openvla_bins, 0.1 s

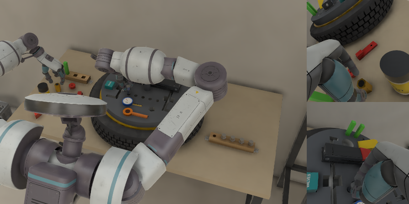R -117 -76 1721, 0 71 71, 76 -46 46, 4, tips 22 41 152, 24 74 154, 9 56 79. L -518 -112 1965, 0 72 69, -98 -12 13, 23, tips 21 -28 153, 22 -88 155, 8 -54 93. Base. Camera 1359, 0 -72 -70

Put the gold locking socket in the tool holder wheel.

128 130 129 128 128 128 0 128 128 128 128 128 128 128 128 128 128 129 129 128 128 128 50 128 128 128 128 128 128 128 128 128 128 128 128
